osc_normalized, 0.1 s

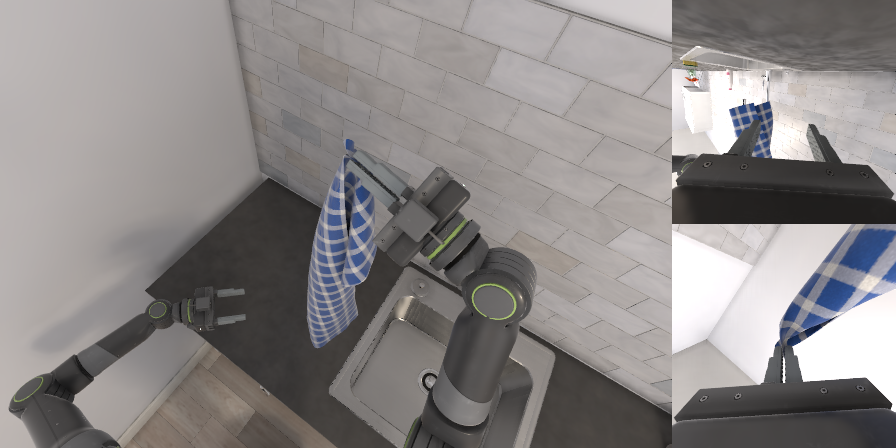R 584 102 963, 14 97 17, -64 22 -73, 3. L 490 357 311, 71 -70 -9, 71 71 0, 66. Camera 313 -25 1267, 49 28 -83, 56 -83 6

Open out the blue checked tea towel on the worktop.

[0.000, 0.000, 0.000, 0.000, 0.000, 0.000, 0.90, 0.000, 0.000, 0.000, 0.000, 0.000, 0.000, -0.20]
